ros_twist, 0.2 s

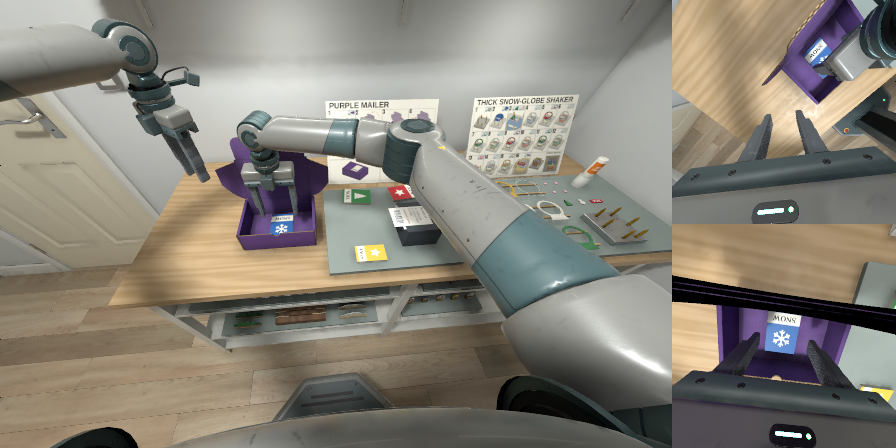R 639 123 882, 0 0 -100, -1 -100 0, 88. L 645 304 1036, 0 0 -100, -62 -79 0, 44. Base. Head -6 49. Camera 135 -5 1387, 65 -7 -76, -10 -100 0

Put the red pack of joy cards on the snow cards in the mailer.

right_twist: {linear: {x: -0.023, y: -0.185, z: 0.057}, angular: {x: 0.00, y: -0.01, z: -0.32}}
right_gripper: {position: 0.088}
left_twist: {linear: {x: 0.000, y: 0.000, z: 0.000}, angular: {x: 0.00, y: 0.00, z: 0.00}}
left_gripper: {position: 0.044}
cmd_vel: {linear: {x: 0.000, y: 0.000}, angular: {z: 0.00}}
head: {pan: 0.00, tilt: 0.00}
